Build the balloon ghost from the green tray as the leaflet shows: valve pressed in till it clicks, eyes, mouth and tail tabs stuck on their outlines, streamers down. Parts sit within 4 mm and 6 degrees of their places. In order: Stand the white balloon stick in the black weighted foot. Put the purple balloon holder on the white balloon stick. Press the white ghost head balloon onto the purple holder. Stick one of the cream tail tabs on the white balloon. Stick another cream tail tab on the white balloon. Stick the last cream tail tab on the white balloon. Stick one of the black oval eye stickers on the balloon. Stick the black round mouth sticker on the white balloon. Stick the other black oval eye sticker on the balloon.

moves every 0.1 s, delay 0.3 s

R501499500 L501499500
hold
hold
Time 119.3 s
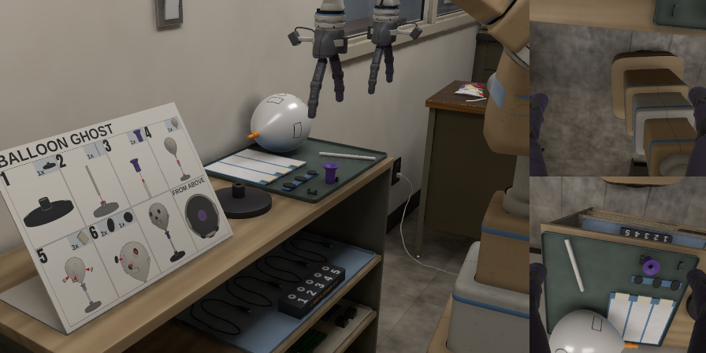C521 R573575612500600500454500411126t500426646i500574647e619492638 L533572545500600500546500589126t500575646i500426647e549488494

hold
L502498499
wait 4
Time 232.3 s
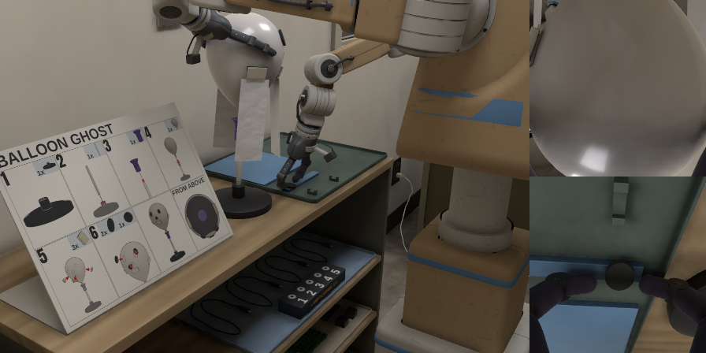C521 R517635593474595517446500416032t500476630i500525630e581544597 L487549572549551571418500557126t500589636i500413638e488508472

Ri500495500
Rt500502500i500495500
Rt500503500i500501500
Rt500504500i500501500
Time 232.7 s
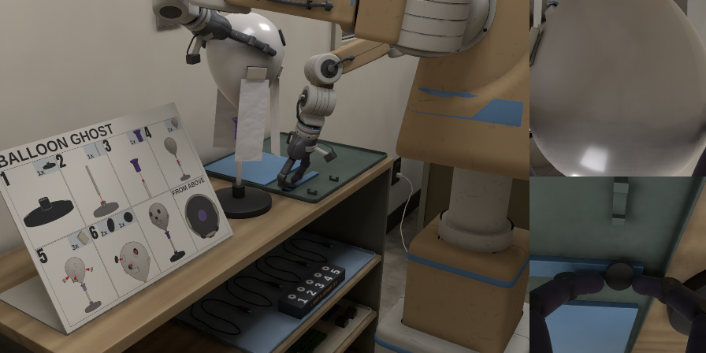C521 R517635593474595517446500416022t500481630i500519631e581544597 L487549572549551571418500557126t500589636i500413638e488508472

Rt500499499i500499499
Rt500500498i500494497
Rt500503497i500490496
Rt500506497i500489495
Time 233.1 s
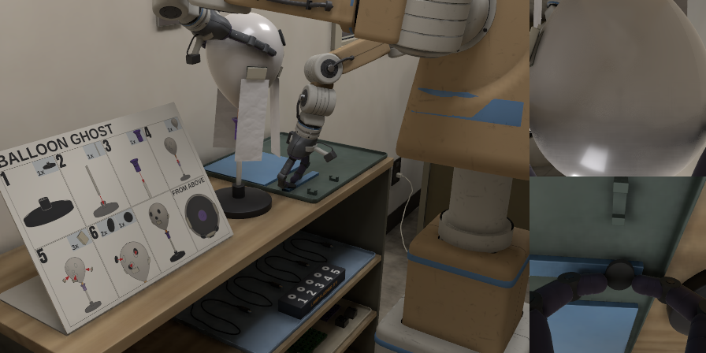C521 R517635593474595517446500416020t500483630i500520631e581543597 L487549572549551571418500557126t500589636i500413638e488508472

hold
hold
R501490499
R501481499
R501477500
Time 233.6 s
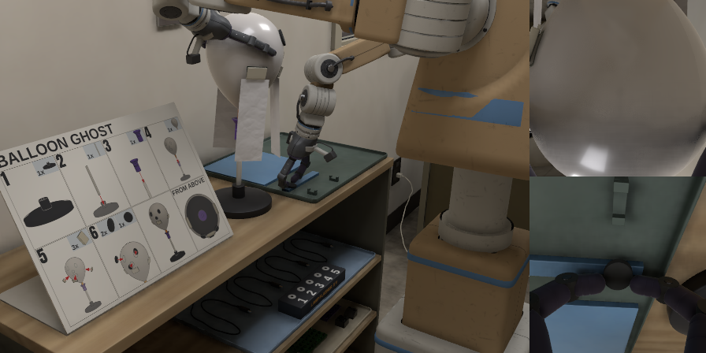C521 R517635593474595517446500416020t500481630i500518630e581543597 L487549572549551571418500557126t500589636i500413638e488508472

R501477500499498502500
R502478498497495506500
R502479497495492511500 Li500515507
R502477497493487517500e538495533
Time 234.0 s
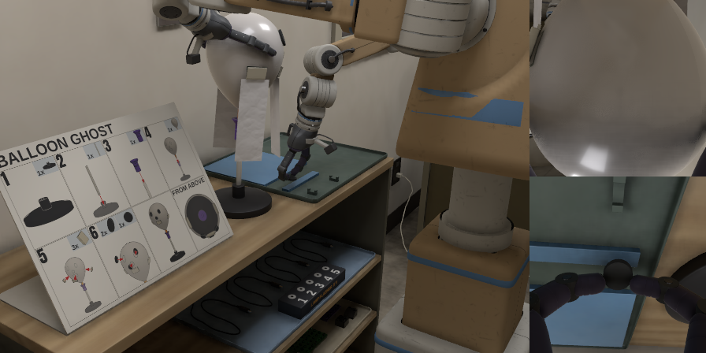C521 R517628593474595517446500416020t500481630i500518630e582539600 L487549572549551571418500557126t500589636i500413638e488508472

R502474497493483521500
R502466498494481522500
R501459500496481522500
R500451503497480523500
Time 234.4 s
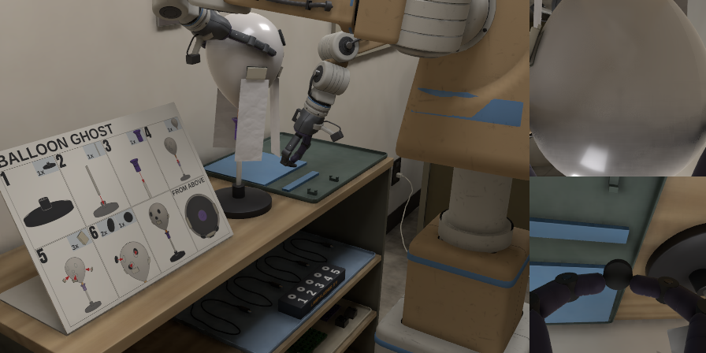C521 R516619591454589505461484409020t500481630i500518630e598537613 L487549572549551571418500557126t500589636i500413638e488508472

R499447506498479523500
R499443509498479523500
R498440511498479522500e528485508
R498441512499480521500e517486505
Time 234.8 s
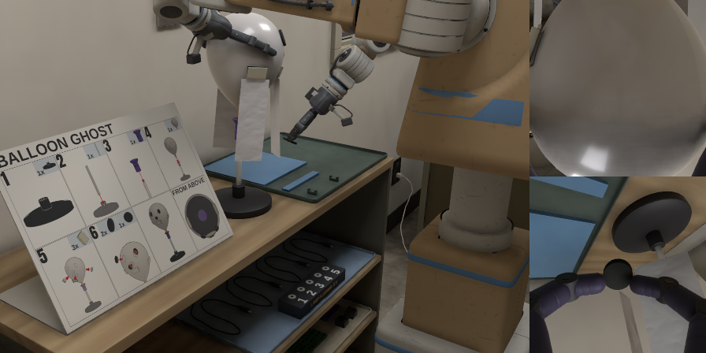C521 R516600591430570484494473404020t500481630i500518630e617534622 L488549572549551571418500557126t500589636i500414638e488508472

R498442514499481521500e510490503
R498442515498481522500e503494501
R498442515497480522500e492495500
R497447514496480522500e481497498
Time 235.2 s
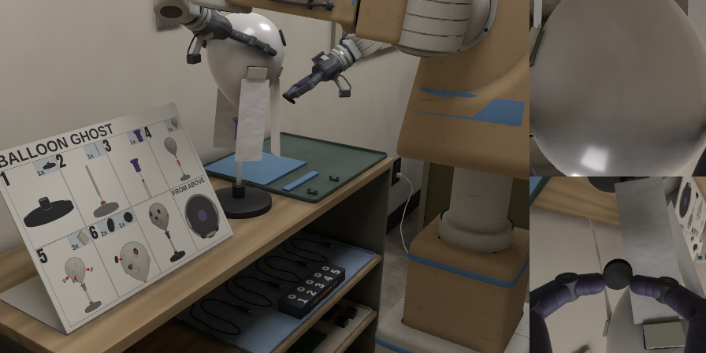C521 R515572597420542458536477409020t500481630i500518630e627528624 L488549573549551571418500557126t500589636i500414638e488508472

R496452513495481523500
R495463509494482523500
R494475503494484520500
R491489493495490513500
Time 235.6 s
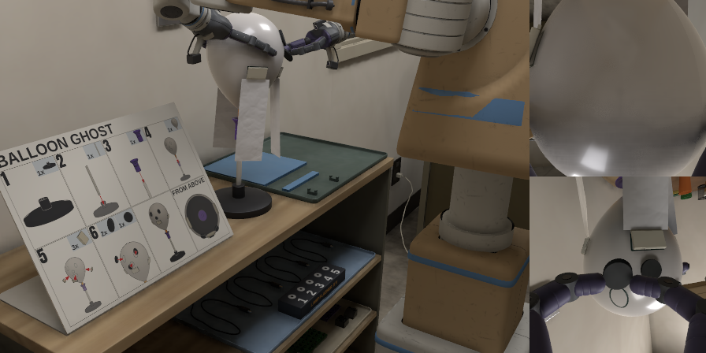C521 R514551602425518436562487423020t500481630i500518630e622526624 L488549573548551571418500557126t500589636i500414638e488508472

R489499485497496506500
R493501488
R497500494
hold
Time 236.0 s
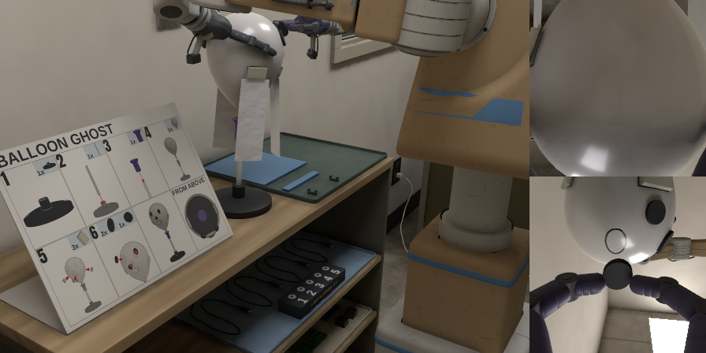C521 R511542602437496423577499437020t500481630i500518630e609531620 L487549573549551571418500557126t500589636i500413638e488508472

hold
hold
hold
hold
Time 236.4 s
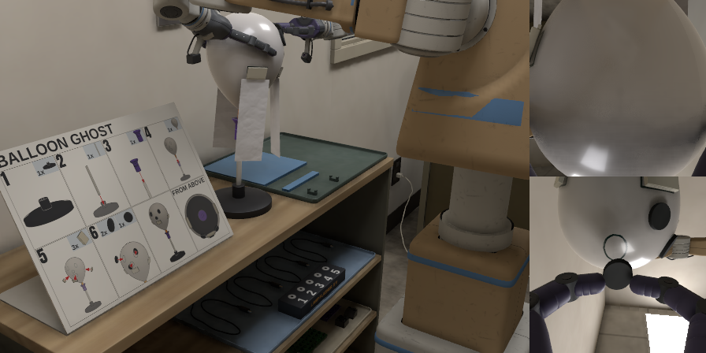C521 R509542600437495423578499437020t500481630i500518630e608532620 L488549573549551571418500557126t500589636i500414638e488508472

R501498497
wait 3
R496501494501498502500
R491504490501497504500
R490504488501498504500
R492502489501499503500t500507496i500490496
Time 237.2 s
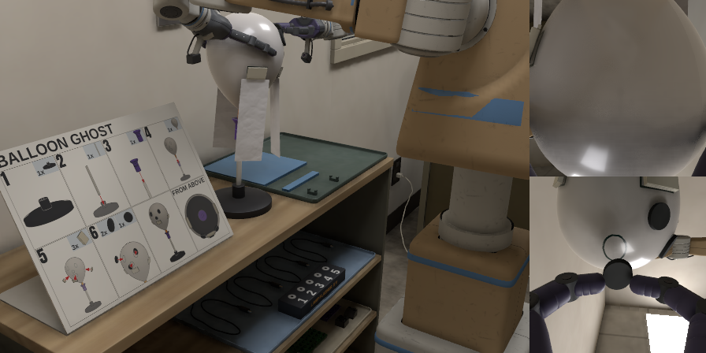C521 R509543600438495422578501438020t500481630i500518630e607532619 L488549573548551571418500557126t500589636i500414638e488508472

R494501491
R496500492500500500500
R497500492
R498500493
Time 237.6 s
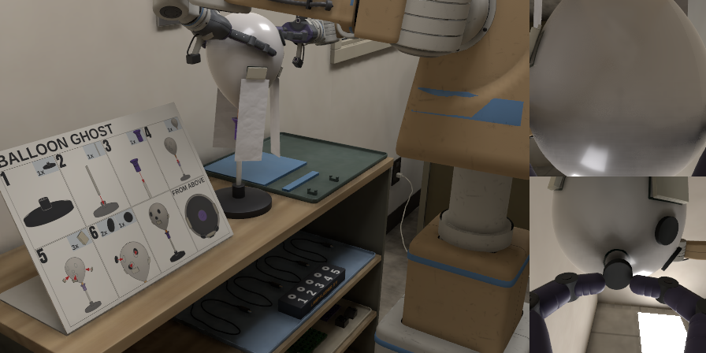C521 R505544596440493420580505440020t500482630i500518631e602534616 L487549573549551571418500557126t500589636i500414638e488508472

R499499495
hold
hold
Rt500505497i500492497 Lt500493504i500510505
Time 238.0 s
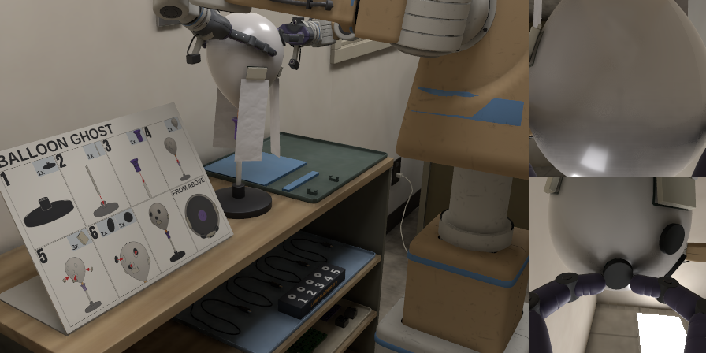C521 R503545594440493420580505440020t500482630i500518631e601534616 L487549572548551571418500557126t500589636i500414638e488508471

Rt500502499i500497499 Lt500498501i500503502
Rt500499500i500501500 Lt500501499i500499499
Rt500497500i500503500 Lt500503497i500497498
R501499497t500494500i500506500 Lt500505496i500495497
Rt500486502i500517503 Lt500511491i500486492
